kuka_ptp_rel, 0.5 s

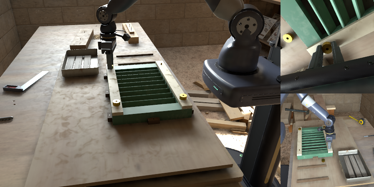R joints 23 55 72 0 53 168, 547 -210 94, 0 0 -100, 21 98 0, 23. Torso joints 519. Base. Camera 564 835 520, -13 -87 -48, -99 15 0

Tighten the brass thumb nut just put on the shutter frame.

PTP_REL {A1 0.00, A2 0.01, A3 -0.01, A4 0.01, A5 0.00, A6 0.45}
GRIP(38.0)
